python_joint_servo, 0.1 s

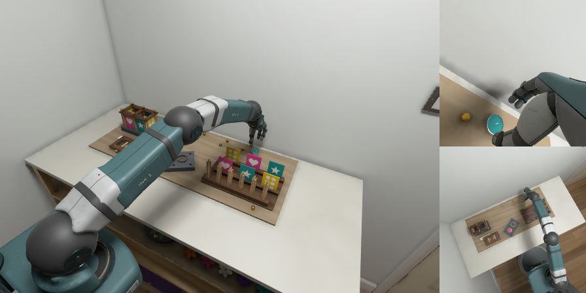R joints 7 66 47 31 0, 837 -77 81, -1 0 -100, 99 -12 -1, 56, tips 15 12 124, 21 82 125, 4 82 125. Torso joints 604. Base. Camera -7 -368 724, 69 39 -62, 52 -85 4
arm.servo_j([0.118, 1.151, 0.813, 0.537, -0.001])
arm.gripper.move(0.056)
arm.move_thumb(0.015, 0.012, 0.124)
arm.move_index(0.021, 0.082, 0.125)
arm.move_middle(0.004, 0.082, 0.125)
torso.move(0.604)
base.move(0.000, 0.000, 0.000)

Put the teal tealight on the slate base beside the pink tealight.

arm.servo_j([0.124, 1.199, 0.779, 0.514, -0.003])
arm.move_thumb(0.015, 0.011, 0.124)
